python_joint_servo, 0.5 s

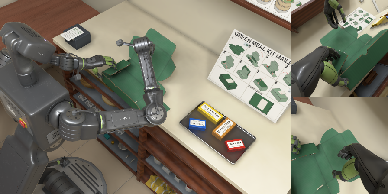R joints 76 31 -52 97 62 -83 23, 556 -83 1050, 7 4 -100, 84 53 8, 49, tips 15 17 124, 21 80 125, 4 83 125, -12 85 122, -27 83 111. L joints 44 47 -67 134 1 -58 64, 453 59 927, 49 -26 -83, -75 37 -55, 74, tips 15 -2 124, 21 -91 125, 4 -92 125, -13 -92 122, -27 -92 108. Torso joints 388. Base. Camera -288 -831 2084, 50 42 -76, 68 -73 5
right.servo_j([1.321, 0.538, -0.913, 1.698, 1.081, -1.446, 0.409])
right.gripper.move(0.049)
right.move_thumb(0.015, 0.017, 0.124)
right.move_index(0.021, 0.080, 0.125)
right.move_middle(0.004, 0.083, 0.125)
right.move_ring(-0.012, 0.085, 0.122)
right.move_little(-0.027, 0.083, 0.111)
left.servo_j([0.768, 0.827, -1.162, 2.338, 0.016, -1.006, 1.113])
left.gripper.move(0.074)
left.move_thumb(0.015, -0.002, 0.124)
left.move_index(0.021, -0.091, 0.125)
left.move_middle(0.004, -0.092, 0.125)
left.move_ring(-0.013, -0.092, 0.122)
left.move_little(-0.027, -0.092, 0.108)
torso.move(0.388)
base.move(0.000, 0.000, 0.000)

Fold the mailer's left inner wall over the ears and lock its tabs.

right.servo_j([1.434, 0.380, -0.957, 1.422, 0.796, -1.328, 0.588])
right.gripper.move(0.060)
right.move_thumb(0.015, 0.009, 0.124)
right.move_index(0.021, 0.084, 0.125)
right.move_middle(0.004, 0.084, 0.125)
right.move_little(-0.027, 0.087, 0.109)
left.servo_j([0.769, 0.826, -1.162, 2.336, 0.017, -1.006, 1.112])
left.gripper.move(0.072)
left.move_thumb(0.014, -0.003, 0.124)
left.move_index(0.021, -0.088, 0.126)
left.move_little(-0.028, -0.093, 0.108)
